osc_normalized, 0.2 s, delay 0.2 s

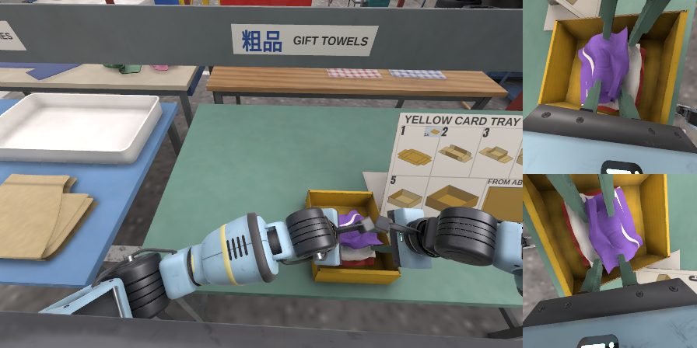R 412 -257 875, 40 22 -89, 91 0 41, 30. L 417 -170 858, 36 -48 -80, -91 0 -41, 30. Base. Camera 143 4 1395, 66 3 -75, 5 -100 0

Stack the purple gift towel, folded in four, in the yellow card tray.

[-0.049, -0.028, 0.120, 0.000, 0.000, 0.000, 0.46, -0.042, 0.065, 0.108, 0.000, 0.000, 0.000, 0.46, 0.000, 0.000, 0.000]
